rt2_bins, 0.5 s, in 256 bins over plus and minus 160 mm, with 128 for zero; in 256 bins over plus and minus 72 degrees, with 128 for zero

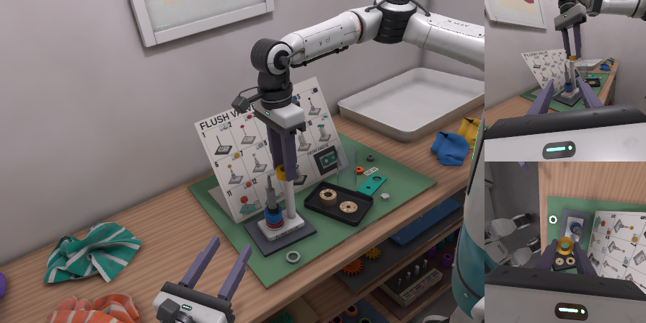R 488 -22 227, -1 0 -100, 86 -51 -1, 42. L 503 191 176, 15 -99 0, -99 -15 0, 60. Base. Camera 162 523 682, 53 -65 -55, -83 -54 -15

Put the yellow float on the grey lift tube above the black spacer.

0 158 130 128 128 128 127 175 128 128 128 128 128 128 136 128 128 128
